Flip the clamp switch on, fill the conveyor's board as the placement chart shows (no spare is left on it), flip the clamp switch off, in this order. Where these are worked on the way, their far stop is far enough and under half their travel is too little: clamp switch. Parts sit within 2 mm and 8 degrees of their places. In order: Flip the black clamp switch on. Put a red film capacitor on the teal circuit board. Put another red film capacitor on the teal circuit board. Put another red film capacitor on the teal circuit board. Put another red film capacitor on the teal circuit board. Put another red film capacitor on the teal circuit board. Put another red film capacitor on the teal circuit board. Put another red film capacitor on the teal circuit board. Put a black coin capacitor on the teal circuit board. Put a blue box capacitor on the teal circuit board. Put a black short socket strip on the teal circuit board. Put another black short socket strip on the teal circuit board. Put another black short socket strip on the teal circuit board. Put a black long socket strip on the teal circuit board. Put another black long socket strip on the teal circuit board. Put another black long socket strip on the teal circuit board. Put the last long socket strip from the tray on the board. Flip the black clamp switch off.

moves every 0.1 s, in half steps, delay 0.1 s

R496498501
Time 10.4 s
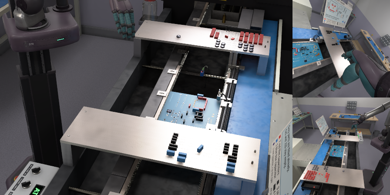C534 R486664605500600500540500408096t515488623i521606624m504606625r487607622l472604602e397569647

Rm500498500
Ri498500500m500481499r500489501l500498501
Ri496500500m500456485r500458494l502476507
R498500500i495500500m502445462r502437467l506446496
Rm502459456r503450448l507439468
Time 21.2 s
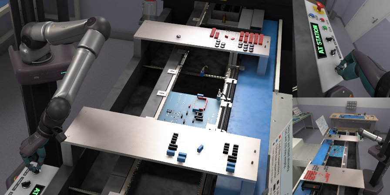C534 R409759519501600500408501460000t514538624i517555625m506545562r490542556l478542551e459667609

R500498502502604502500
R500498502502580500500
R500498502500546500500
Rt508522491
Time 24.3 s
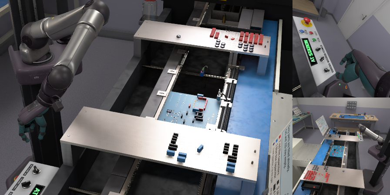C534 R412726523500600500407500464016t515526625i515569625m506543574r490540566l478539560e458653619

R551472529498454500500
R557482528500454500500
R559490529500454500500
R561494529500454500500
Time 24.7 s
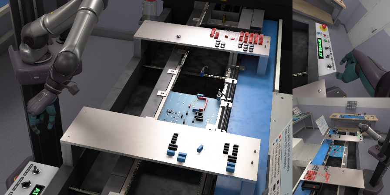C534 R421720527500600499421500439016t515526625i515569625m506543574r490540566l478539560e456644631

R561498529498454500500
R561498529498452500500
R561498529498452500500
R561498529500454500500e473466537
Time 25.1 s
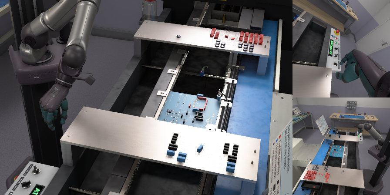C534 R432719532500600499441499419016t515526625i515569625m506543574r490540566l478539560e452637639

R561498529500454500500
R561498529500454500500
R561498529498452498500
R559498529498454498500
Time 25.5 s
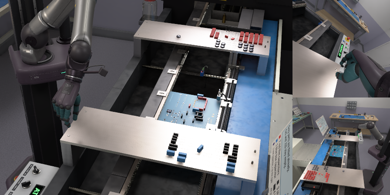C534 R443719537500600499466499406016t515526625i515569625m506543574r490540566l478539560e447631645

R555496528498458498500
R548498525500462498500
R535498517500474500500
R516498510500486500500
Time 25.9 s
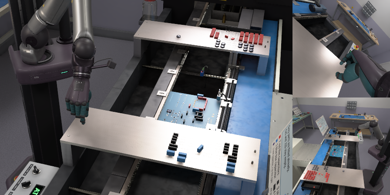C534 R453719542501600498491498400016t515526625i515569625m506543574r490540566l478539560e440625647

hold
hold
hold
hold
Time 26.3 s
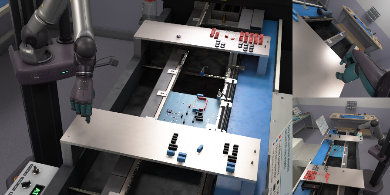C534 R456719543501600498498498400016t515526625i515569625m506543574r490540566l478539560e438624647

hold
hold
R494500501
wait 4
B499501505
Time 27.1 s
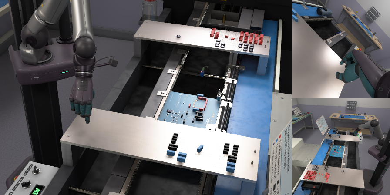C534 R455719543501600498498498400016t515526625i515569625m506543574r490540566l478539560e438624646

B496505515
B492509529
B488513542
B485516554
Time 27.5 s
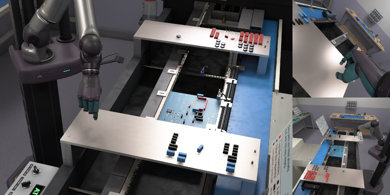C534 R464719550501600498503498400016t515526625i515569625m506543574r490540566l478539560e439623651

B483519563
R498498500 B481521570
B479522574
B479522576
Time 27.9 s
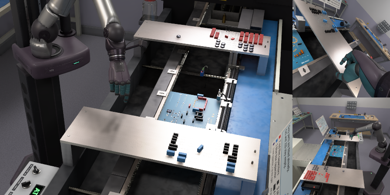C534 R489719579501600498523498403016t515526625i515569625m506543574r490540566l478539560e445624672

B479521574
B481520570
B483519563
B485516553
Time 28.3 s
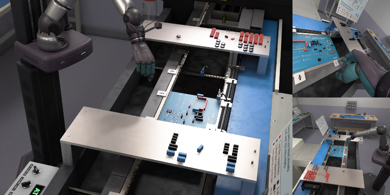C534 R509719616501600498543498410016t515526625i515569625m506543574r490540566l478539560e446624697

B488512542
B492508529
B497505515
B500506509
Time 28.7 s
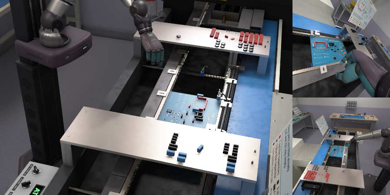C534 R516719636502600498553498415016t515526625i515569625m506543574r490540566l478539560e444624712

B504515519
B506529536
B508542552
B508550561
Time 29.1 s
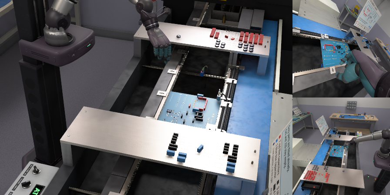C534 R526719651502600499559498419016t515526625i515569625m506543574r490540566l478539560e448624720

B509552564
B508548560
B507539551
B505527536
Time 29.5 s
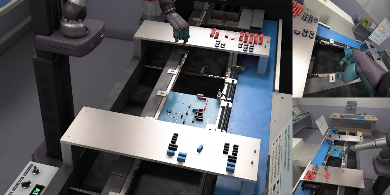C534 R547719695502600499573498432016t515526625i515569625m506543574r490540566l478539560e457624748

B503513517
B504509503
B509517499
B517532500
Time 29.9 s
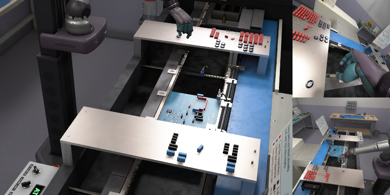C534 R551719706502600499576498435015t515526625i515569625m506543574r490540566l478539560e459623758

B522543500
B525548500
B523545500
B519536500
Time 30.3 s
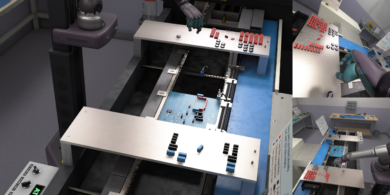C534 R566719723502600499576498435015t515526625i515569625m506543574r490540566l478539560e472624771

B512522500
B504508500
hold
hold
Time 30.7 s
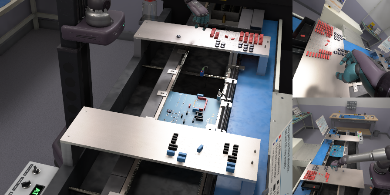C534 R572719729502600499576498435015t515526625i515569625m506543574r490540566l478539560e480623780

hold
hold
hold
hold
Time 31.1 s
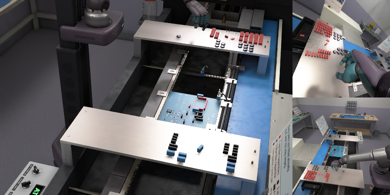C534 R572719729502600499576498435015t515526625i515569625m506543574r490540566l478539560e480624780

hold
R510496513500496500500t501501500
R526492526500492500500t501509498i500494499m500500499r500500499l501500499
R545492546500478500500t500502500i499497501m500500501r500500501l501500500
R559494558500466498500t501508498i501494499m500500499r500500499l500500499
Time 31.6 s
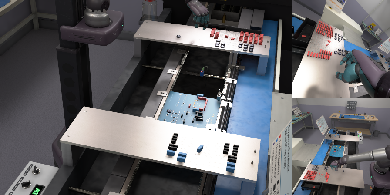C534 R573719731502600499577498437013t515528624i515568625m506543574r490540566l479539560e480624780

R567496567500458498500t501515495i502485495m500500497r500500497l500500498
R569498568500454498500t500497500i500501500m500500501r500501500l500499500
R567506569500456498500t499492502m500500502r500500501l500500501
R562516561500460498500r500500502
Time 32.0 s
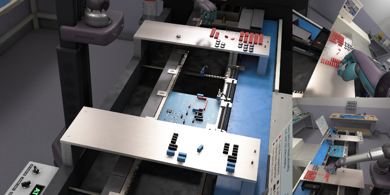C534 R585718742502600499589498455000t516539621i517557623m506543572r490540564l479539558e484624776

R543528542500474498500i499503501
R522534523
R505526507
hold
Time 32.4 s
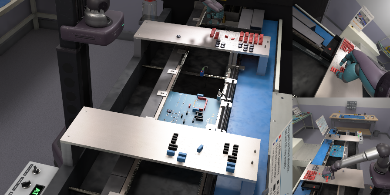C534 R593723750503600499596497472012t515528624i515566626m507543574r490540566l479539560e490626771

hold
hold
hold
R498510498
R496520501
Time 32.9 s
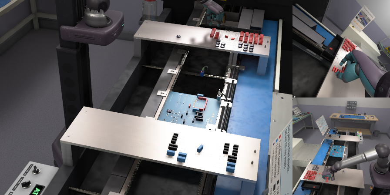C534 R594725750503600499596497472012t515528624i515566626m507543574r490540566l479539560e491626771

R496526499
R498524498
R498520498
R498516498
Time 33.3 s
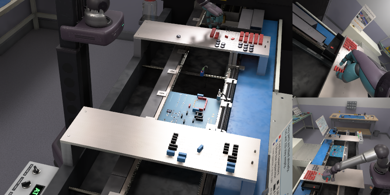C534 R593728750503600499596497472012t515528624i515566626m507543574r490540566l479539560e493628771

hold
R496504499
hold
hold
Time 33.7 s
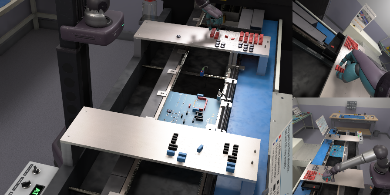C534 R593731750503600499596497472012t515528624i515566626m507543574r490540566l479539560e494628771

hold
Rt500505500i500494500
hold
Rt500505500i501494500
Rt501500500
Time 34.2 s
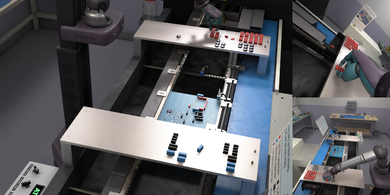C534 R593731750503600499596497472007t515531624i515562626m507543574r490540566l479539560e494628771

Rt501504499i501494498m500500499r500500499l500500499
Rt501506498i501493497m500500497r500500497l501500497
R498496498t500508498i501493498
R498492498m500500497r500500497l501500497
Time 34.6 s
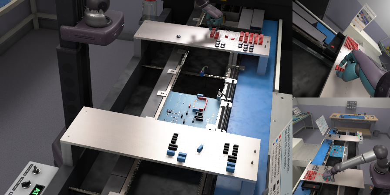C534 R593731750503600499596497472006t515531624i516560625m507544573r490540564l479539558e494628771

R498478498t500507499m500500497r500500497l500500498
R497458496m500500497l500500498
R492448477
R485450440500502500500m500500497r500501498l500501499
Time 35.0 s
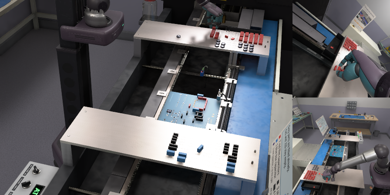C534 R593727750503600499596497472005t515532625i516560626m507544569r490540561l479539555e493627771

R475464407500510502500
R472480387500526500500
R470490383500538500500
R470496383500544500500
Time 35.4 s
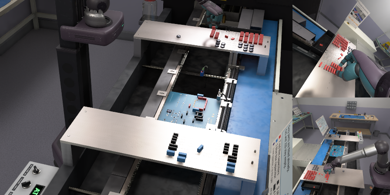C534 R590721735503600499593497464005t515532625i516560626m507544567r490541559l479540554e490623765

R470498383500546500500
R470500381500546500500e527524518
R470498381500548500500e533528517
R470498383500548500500
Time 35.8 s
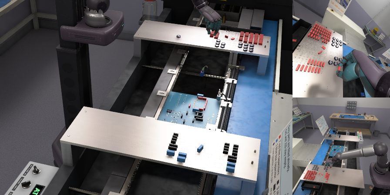C534 R585721714502600499580497440005t515532625i516560626m507544567r490541559l479540554e493626767

R470498381498548500500
R470498381498546500500
R470498381498546500500
R470498381500546500500t502507498r499501499l500500499
